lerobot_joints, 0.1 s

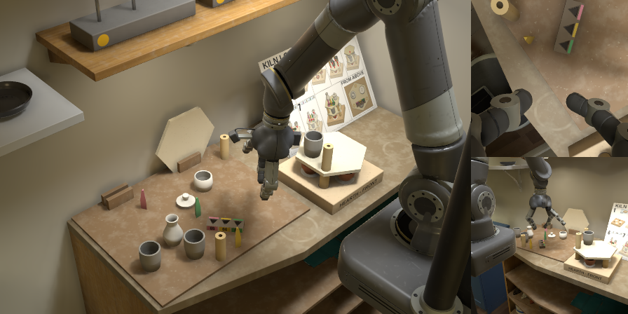R joints -11 15 -9 130 6 38 17, 470 45 173, 6 10 -99, 79 -61 -2, 37, tips 0 -31 176, 30 125 157, 0 29 178, -30 124 157. Torso joints 857. Base. Camera -350 920 1163, 58 -55 -60, -69 -73 1
{"j1.pos": -11.0, "j2.pos": 14.8, "j3.pos": -9.3, "j4.pos": 130.3, "j5.pos": 5.9, "j6.pos": 37.6, "j7.pos": 17.2, "grip.pos": 24, "thumb_x.pos": 0.0, "thumb_y.pos": -31.3, "thumb_z.pos": 175.5, "index_x.pos": 30.3, "index_y.pos": 124.8, "index_z.pos": 156.7, "middle_x.pos": 0.0, "middle_y.pos": 28.9, "middle_z.pos": 177.7, "ring_x.pos": -30.3, "ring_y.pos": 124.5, "ring_z.pos": 157.1, "t1.pos": 857.2, "forward.pos": 0.0, "left.pos": 0.0, "turn_left.pos": 0.0}

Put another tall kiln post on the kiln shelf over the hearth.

{"j1.pos": -12.4, "j2.pos": 17.7, "j3.pos": -4.4, "j4.pos": 130.0, "j5.pos": 10.2, "j6.pos": 33.4, "j7.pos": 13.9, "grip.pos": 24, "thumb_x.pos": 0.0, "thumb_y.pos": -32.1, "thumb_z.pos": 175.4, "index_x.pos": 30.3, "index_y.pos": 124.8, "index_z.pos": 156.6, "middle_x.pos": 0.0, "middle_y.pos": 28.6, "middle_z.pos": 177.6, "ring_x.pos": -30.3, "ring_y.pos": 124.4, "ring_z.pos": 157.2, "t1.pos": 857.2, "forward.pos": -0.2, "left.pos": 0.0, "turn_left.pos": 0.0}
